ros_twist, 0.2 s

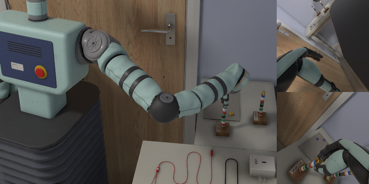R 241 -607 132, 0 0 -100, 94 34 0, 16, tips 12 25 104, 20 54 105, 5 54 105. L 249 60 81, 0 0 -100, -42 91 0, 81, tips 13 10 103, 18 -89 104, 3 -90 105. Base. Camera -1061 -901 1102, 74 36 -57, 42 -91 -4

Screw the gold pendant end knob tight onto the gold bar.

right_twist: {linear: {x: 0.000, y: 0.005, z: 0.000}, angular: {x: 0.00, y: -0.01, z: 0.01}}
right_gripper: {position: 0.012}
right_thumb: {thumb_x: -0.001, thumb_y: 0.013, thumb_z: -0.001}
right_index: {index_x: 0.000, index_y: -0.015, index_z: 0.000}
right_middle: {middle_x: -0.001, middle_y: -0.016, middle_z: 0.001}
left_twist: {linear: {x: -0.001, y: 0.002, z: 0.000}, angular: {x: 0.00, y: 0.00, z: 0.00}}
left_gripper: {position: 0.081}
left_thumb: {thumb_x: 0.000, thumb_y: 0.000, thumb_z: 0.000}
left_index: {index_x: 0.000, index_y: 0.000, index_z: 0.000}
left_middle: {middle_x: 0.000, middle_y: 0.000, middle_z: 0.000}
cmd_vel: {linear: {x: 0.000, y: 0.000}, angular: {z: 0.00}}
